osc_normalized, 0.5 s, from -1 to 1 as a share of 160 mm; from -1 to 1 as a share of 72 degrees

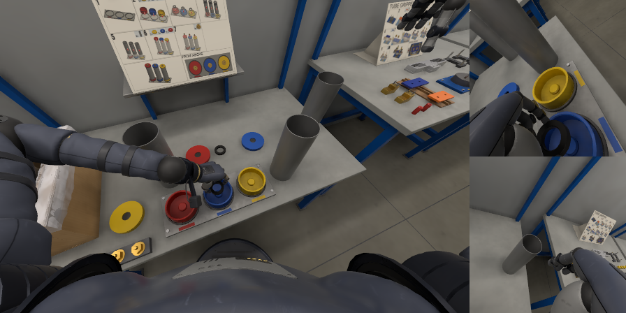R 500 -360 1234, 0 0 -100, 97 -26 0, 96, tips 15 -12 123, 21 106 124, 4 106 125, -13 107 122, -28 104 102. L 368 66 800, -1 0 -100, -51 86 0, 32, tips 15 -14 124, 15 -77 125, 6 -45 63, -10 -42 56, -22 -42 51. Base. Head 0 55. Camera 123 0 1347, 57 0 -82, 0 -100 0

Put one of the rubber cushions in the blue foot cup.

[0.000, 0.000, 0.000, 0.000, 0.000, 0.000, -1.00, 0.000, 0.000, 0.000, 0.000, 0.000, 0.000, 0.000, 0.000, 0.000, 0.000, 0.000, 0.000, 0.000, 0.000, 0.000, -0.001, 0.006, -0.092, 0.001, -0.004, -0.013, 0.66, 0.000, 0.000, 0.000, 0.000, 0.000, 0.000, 0.000, 0.000, 0.000, 0.000, 0.000, 0.000, 0.000, 0.000, 0.000, 0.000, 0.000, 0.000, 0.000, 0.000]
